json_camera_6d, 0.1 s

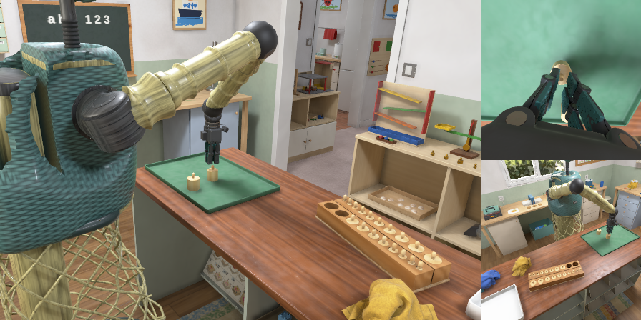R -124 -4 1738, -4 94 35, 42 33 -84, 16. Base. Camera 727, 3 -93 -36
{"arm": {"position": [-0.124, -0.004, 1.738], "rotation": [0.906, -0.116, 0.407, 0.422, 0.330, -0.845], "gripper": 0.016}, "base": [0.000, 0.000, 0.000]}

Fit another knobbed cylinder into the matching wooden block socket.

{"arm": {"position": [-0.122, 0.001, 1.740], "rotation": [0.906, -0.116, 0.407, 0.422, 0.330, -0.845], "gripper": 0.024}, "base": [0.000, 0.000, 0.000]}
